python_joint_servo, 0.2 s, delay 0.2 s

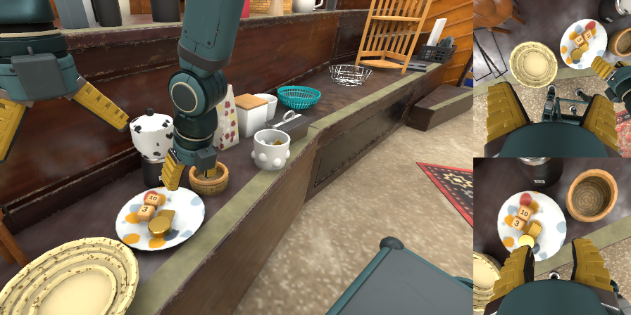R joints -30 94 -23 78 5 5 28, 565 45 116, 24 3 -97, -5 -100 -4, 55. L joints -5 57 -20 103 -10 19 3, 532 221 271, 0 0 -100, 0 -100 0, 87. Torso joints 13. Camera 198 229 422, 64 -54 -54, -63 -77 2
right.servo_j([-0.527, 1.636, -0.407, 1.366, 0.095, 0.086, 0.485])
right.gripper.move(0.055)
left.servo_j([-0.084, 0.999, -0.348, 1.798, -0.173, 0.339, 0.059])
left.gripper.move(0.087)
torso.move(0.013)

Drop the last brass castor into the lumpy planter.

right.servo_j([-0.655, 1.802, -0.456, 1.178, 0.205, 0.121, 0.618])
right.gripper.move(0.054)
left.servo_j([-0.084, 0.998, -0.348, 1.800, -0.173, 0.338, 0.059])
